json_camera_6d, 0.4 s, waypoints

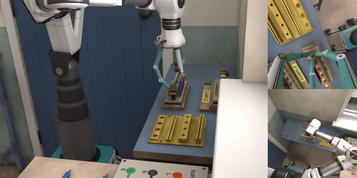R 135 -11 1200, 7 91 41, -36 -36 86, 17, tips 0 -15 199, 13 8 199, -13 7 199. Base. Camera 569, -7 -91 -41
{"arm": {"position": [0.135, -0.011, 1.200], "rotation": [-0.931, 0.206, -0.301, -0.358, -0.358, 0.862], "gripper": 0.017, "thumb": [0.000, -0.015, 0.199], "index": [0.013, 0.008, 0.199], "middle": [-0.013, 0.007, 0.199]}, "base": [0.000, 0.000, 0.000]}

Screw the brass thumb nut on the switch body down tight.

{"arm": {"position": [0.134, -0.011, 1.200], "rotation": [-0.783, -0.204, 0.588, 0.618, -0.358, 0.699], "gripper": 0.003, "thumb": [0.000, 0.000, 0.193], "index": [-0.007, -0.004, 0.190], "middle": [0.006, -0.004, 0.191]}, "base": [0.000, 0.000, 0.000]}
